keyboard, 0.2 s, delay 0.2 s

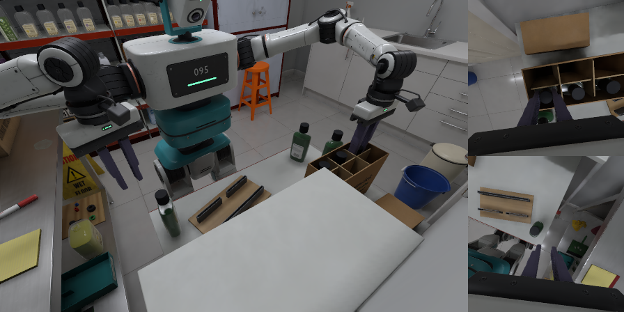R -251 352 335, 0 100 0, -67 0 -74, 26. L 380 426 516, 0 100 0, -86 0 -51, 30. Base. Camera 586, -1 65 76, 100 2 0

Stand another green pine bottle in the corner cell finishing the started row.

L> z15
